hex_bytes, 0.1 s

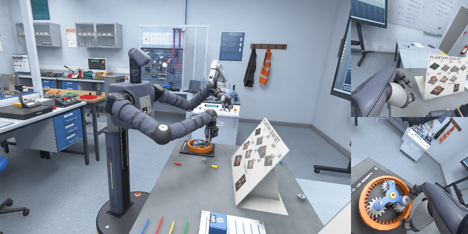R 217 496 1185, 0 100 0, 32 0 95, 57, tips 14 11 124, 24 82 125, 6 83 125, -10 40 66, -21 39 59. L 336 308 1272, -13 64 -76, -99 0 17, 4, tips 15 -33 124, 15 -61 125, 7 -44 74, -10 -41 66, -22 -39 60. Base. Camera 562, 1 28 96, 100 -3 0

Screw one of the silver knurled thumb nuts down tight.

811801802800800800684800800800800800800800800800800800800800800800800800800800800800F52800800800800800800800800800800800800800800800800800800
